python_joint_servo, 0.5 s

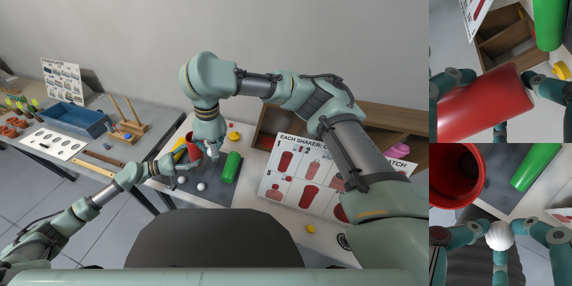R joints 93 10 -77 109 146 -133 -106, 395 9 1078, 1 -6 -100, -27 -96 6, 28, tips 0 -22 146, 18 11 146, -20 11 146. L joints 19 45 -41 107 144 -37 -79, 451 74 963, 31 -95 0, 0 0 -100, 59, tips 0 35 146, 34 -20 146, -33 -20 146. Torso joints 409. Base. Head 0 48. Camera 104 2 1442, 67 0 -75, 0 -100 0
right.servo_j([1.617, 0.172, -1.350, 1.901, 2.540, -2.325, -1.841])
right.gripper.move(0.028)
right.move_thumb(0.000, -0.022, 0.146)
right.move_index(0.018, 0.011, 0.146)
right.move_middle(-0.020, 0.011, 0.146)
left.servo_j([0.331, 0.787, -0.713, 1.870, 2.513, -0.640, -1.380])
left.gripper.move(0.059)
left.move_thumb(0.000, 0.035, 0.146)
left.move_index(0.034, -0.020, 0.146)
left.move_middle(-0.033, -0.020, 0.146)
torso.move(0.409)
base.move(0.000, 0.000, 0.000)
head.move(0.000, 0.839)

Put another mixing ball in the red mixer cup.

right.servo_j([1.655, 0.018, -1.270, 1.513, 2.543, -2.389, -2.436])
right.gripper.move(0.013)
right.move_thumb(0.000, -0.010, 0.141)
right.move_index(0.004, 0.002, 0.139)
right.move_middle(-0.004, 0.002, 0.139)
left.servo_j([0.331, 0.785, -0.715, 1.865, 2.517, -0.641, -1.388])
left.gripper.move(0.044)
left.move_thumb(0.000, 0.019, 0.141)
left.move_index(0.001, -0.008, 0.133)
left.move_middle(0.000, -0.009, 0.132)
torso.move(0.411)
head.move(0.002, 0.838)
